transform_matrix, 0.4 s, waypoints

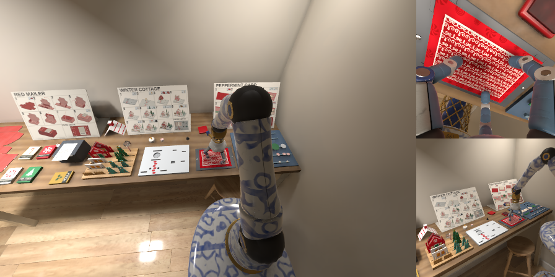R 484 54 26, 1 0 -100, -1 -100 0, 83, tips 0 -50 146, 43 25 146, -43 24 146. Base. Head -5 49. Camera 18 144 726, 65 -6 -76, -9 -100 0
matrix: 1.000 -0.008 0.005 0.484 -0.008 -1.000 0.003 0.054 0.005 -0.003 -1.000 0.026; gripper: 0.083; thumb: 0.000 -0.050 0.146; index: 0.043 0.025 0.146; middle: -0.043 0.024 0.146
base: 0.000 0.000 0.000
head: -0.086 0.858

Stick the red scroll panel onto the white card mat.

matrix: 1.000 -0.008 0.006 0.484 -0.008 -1.000 0.004 0.054 0.006 -0.004 -1.000 0.021; thumb: 0.000 -0.050 0.147; index: 0.043 0.025 0.147
